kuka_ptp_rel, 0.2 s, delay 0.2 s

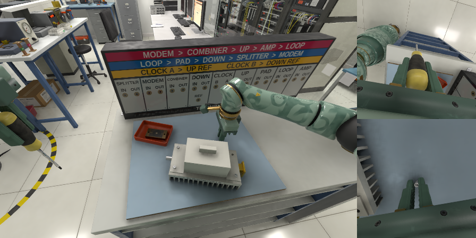R joints 79 43 -79 96 -139 108 112, 510 -228 32, 0 0 -100, 100 -9 0, 9. L joints 159 57 -135 119 152 -102 173, 394 291 265, 0 0 -100, 100 4 0, 29. Torso joints 303. Base. Head -7 44. Camera 161 -10 492, 71 -9 -70, -12 -99 0

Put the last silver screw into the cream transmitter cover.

R: PTP_REL {A1 1.50, A2 1.16, A3 0.21, A4 2.61, A5 0.42, A6 2.02, A7 0.37}
R: GRIP(0.0)
L: GRIP(0.0)
